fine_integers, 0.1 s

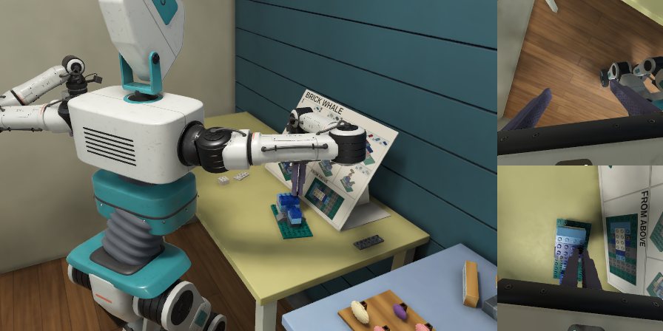R 402 -322 875, 0 0 -100, 61 -79 0, 8. L 219 440 973, 0 0 -100, 0 -100 0, 128. Base. Camera -715 -742 1569, 78 42 -45, 48 -88 1
40185,-32229,87489,29678,10188,36,793,21949,43989,97300,31399,26,-2,12800,0,0,0

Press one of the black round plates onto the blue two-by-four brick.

40116,-32189,87523,29681,10188,40,27,21967,43980,97297,31400,24,0,12800,-3,0,-4
